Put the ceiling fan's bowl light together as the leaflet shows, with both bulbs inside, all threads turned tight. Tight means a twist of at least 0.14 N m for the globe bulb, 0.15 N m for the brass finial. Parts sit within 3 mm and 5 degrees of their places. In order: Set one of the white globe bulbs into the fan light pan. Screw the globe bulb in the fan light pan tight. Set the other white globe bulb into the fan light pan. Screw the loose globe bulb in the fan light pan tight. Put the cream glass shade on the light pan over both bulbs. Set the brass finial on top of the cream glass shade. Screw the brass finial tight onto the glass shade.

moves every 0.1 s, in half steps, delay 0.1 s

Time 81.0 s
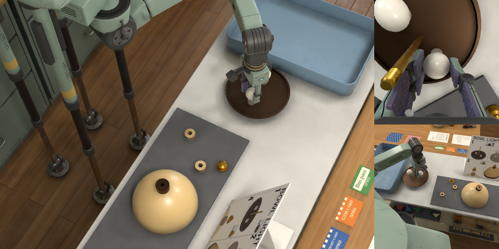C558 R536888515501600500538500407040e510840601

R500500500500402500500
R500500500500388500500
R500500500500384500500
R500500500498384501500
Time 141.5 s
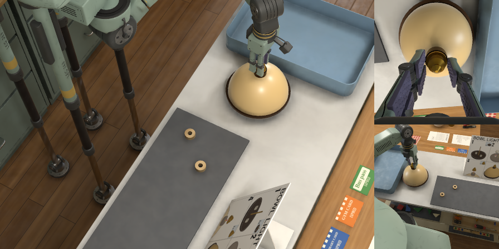C558 R541866525500600501551499586034e500817604

R500500500500460500500e503502500
R500500500500462500500e508516501
R500500500500462500500
R500500500500456500500e497496500
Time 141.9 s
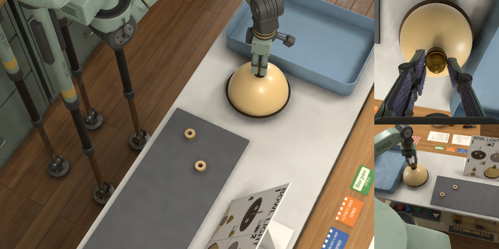C558 R541866525500600500523500597034e500818604

R498500501500432500500e500498500
R500500500500404500500e500500500
R500500500500386500500e502502499
R499500498500384500500e499498498
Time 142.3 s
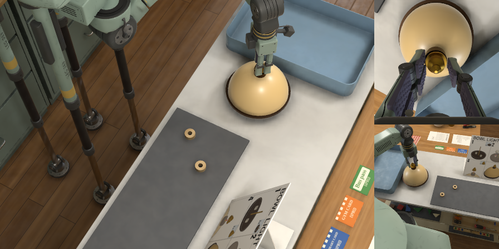C558 R541866525500600500469500595034e500817604

R499500498502382499500e500500500
R500500500502386499500e500498500
R500500500500384500500
R500500500500390500500e489478499
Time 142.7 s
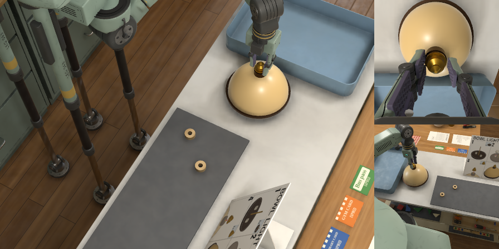C558 R541866525500600501408500540034e500817604

R500500500500430500500
R500500500500472500500
hold
hold
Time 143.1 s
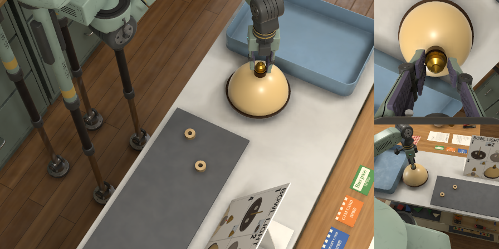C558 R541866525500600501400500499034e498814604

hold
hold
hold
R499502498
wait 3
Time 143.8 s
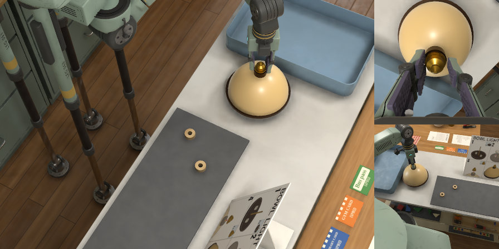C558 R541866525500600501400500499034e498814604

R500500500500512500482e505512503
R500500500500530500500
R500500500500562500500
R501500502500594500500
